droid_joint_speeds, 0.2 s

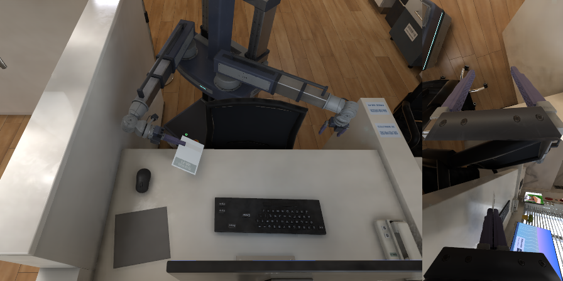R joints -28 102 135 65 -97 -1, 487 303 852, -53 74 -42, -22 36 91, 0. L joints 106 99 88 -10 -90 -72, -151 725 716, -16 -5 -99, -56 83 5, 80. Torso joints 462. Camera 815 791 1782, -39 -37 -84, -71 71 1

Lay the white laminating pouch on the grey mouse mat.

[-0.02, 0.047, 0.044, -0.05, 0.75, 0.32, 1.00, 0.00, 0.000, 0.000, 0.00, 0.00, 0.00, 0.00, 0.000]
